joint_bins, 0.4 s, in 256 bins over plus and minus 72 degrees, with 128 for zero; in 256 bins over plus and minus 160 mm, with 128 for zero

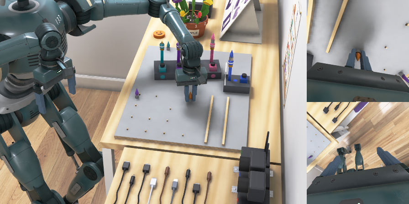R joints 128 50 -101 114 -60 97 -116, 368 -194 1089, 0 0 -100, 0 -100 0, 110. L joints 81 58 -91 91 -95 82 -13, 488 339 836, 0 1 -100, -71 -70 0, 15. Torso joints 343. Base. Camera 1330 -985 1967, -49 64 -59, 80 60 -1

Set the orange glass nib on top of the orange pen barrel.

128 128 128 128 128 128 128 255 133 141 132 135 132 137 147 27 128 128 128 128
